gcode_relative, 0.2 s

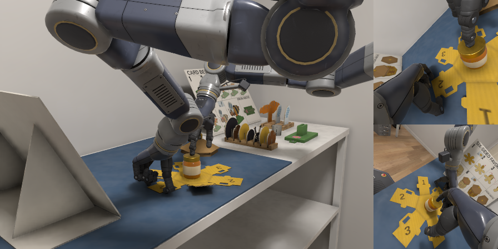R 534 16 81, 0 2 -100, -38 92 2, 53, tips 15 0 124, 15 93 125, 6 44 74, -10 40 66, -21 39 59. L 502 180 6, 0 0 -100, -99 -12 0, 34, tips 15 -13 110, 15 -81 111, 6 -43 74, -10 -40 66, -22 -40 59. Base. Camera -196 596 340, 79 -58 -21, -59 -81 0

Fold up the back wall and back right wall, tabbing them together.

T1 G91 G1 X0.0 Y0.0 Z0.0 A0.0 B0.0 C0.0 S50.9
T2 G91 G1 X1.2 Y-0.1 Z-0.5 A0.0 B-0.2 C-0.2 S27.4
T2 M100 (thumb) 0.8 -4.0 -3.0
T2 M100 (index) 0.5 5.3 -3.1
